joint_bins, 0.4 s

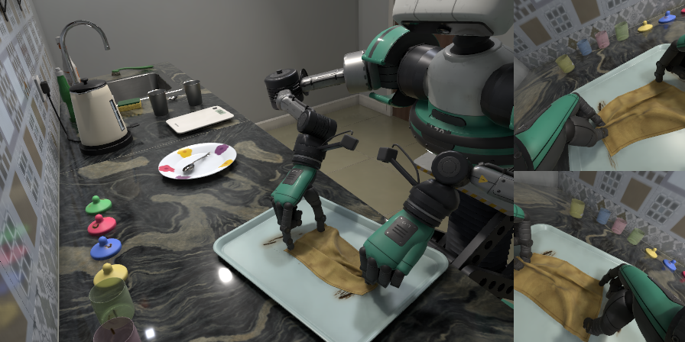R joints 89 44 -83 124 49 -67 77, 476 1 18, -2 25 -97, 97 23 3, 45, tips 16 5 124, 15 85 126, 7 44 74, -10 41 66, -21 39 59. L joints 56 70 -50 142 45 -79 84, 438 163 18, 5 -25 -97, -98 -22 1, 0, tips 16 -38 125, 16 -52 126, 6 -45 63, -10 -42 56, -22 -41 51. Torso joints 181. Camera 771 584 521, -30 -83 -47, -91 40 -13

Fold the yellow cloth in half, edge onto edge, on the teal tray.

129 127 129 127 130 127 127 77 128 136 129 129 122 128 128 128 124 128 128 125 128 128 124 128 128 128 128 128 128 128 0 128 128 128 128 128 128 128 128 128 128 128 128 128 128 128 128
